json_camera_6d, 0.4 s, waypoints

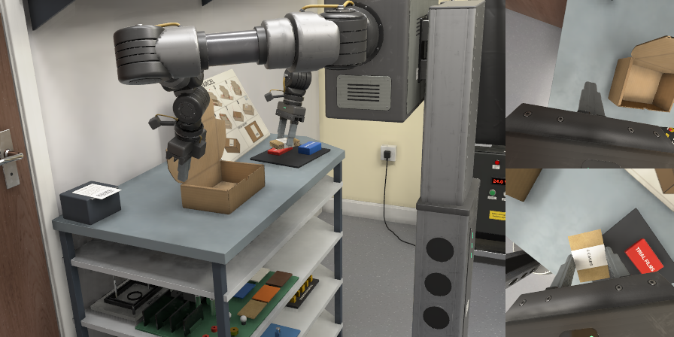R 107 -95 1953, -18 96 20, -45 -26 85, 54. L -175 18 1471, -16 80 57, 42 -47 78, 0. Base. Camera 628, -5 -95 -32
{"right": {"position": [0.107, -0.095, 1.953], "rotation": [-0.874, -0.069, -0.481, -0.450, -0.262, 0.854], "gripper": 0.054}, "left": {"position": [-0.175, 0.018, 1.471], "rotation": [-0.892, -0.367, 0.263, 0.422, -0.467, 0.777], "gripper": 0.000}, "base": [0.000, 0.000, 0.000]}

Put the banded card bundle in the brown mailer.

{"right": {"position": [0.057, -0.100, 1.914], "rotation": [-0.969, -0.242, 0.050, 0.128, -0.322, 0.938], "gripper": 0.041}, "left": {"position": [-0.175, 0.018, 1.471], "rotation": [-0.892, -0.368, 0.263, 0.421, -0.468, 0.777], "gripper": 0.000}, "base": [0.000, 0.000, 0.000]}
